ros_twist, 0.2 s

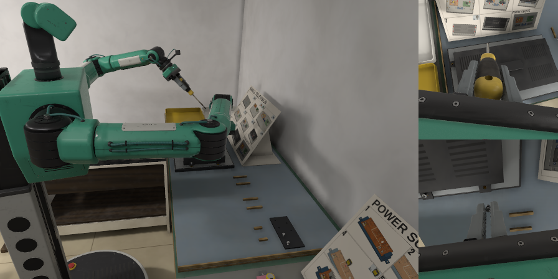R 646 7 115, 0 0 -100, 99 -12 0, 8. L 588 361 300, 62 -35 -70, -51 -86 -1, 33. Base. Camera 231 -962 684, 31 84 -45, 94 -34 3

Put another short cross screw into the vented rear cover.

right_twist: {linear: {x: -0.009, y: 0.055, z: -0.094}, angular: {x: 0.00, y: 0.00, z: 0.00}}
right_gripper: {position: 0.000}
left_twist: {linear: {x: 0.000, y: -0.002, z: 0.001}, angular: {x: 0.00, y: 0.00, z: 0.00}}
left_gripper: {position: 0.000}
cmd_vel: {linear: {x: 0.000, y: 0.000}, angular: {z: 0.00}}
